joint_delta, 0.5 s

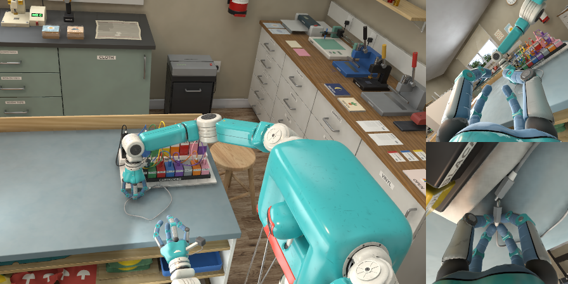R joints 40 61 -41 71 81 -82 -82, 484 -467 15, -2 15 -99, -3 99 15, 9, tips 0 -14 122, 15 0 122, 0 8 119, -10 0 120. L joints 60 20 -83 82 -132 -32 -75, 416 -152 184, 8 -96 25, -100 -8 0, 31, tips 0 22 123, 22 0 123, 0 -22 123, -22 0 123. Torso joints 512. Base. Camera 623 744 1123, -27 -78 -56, -96 24 12

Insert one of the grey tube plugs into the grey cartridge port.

R531541521568515436605491t500508496i485500492m500492496r509500495 Lt500500500i500500500m500500500r500500500 B500500500
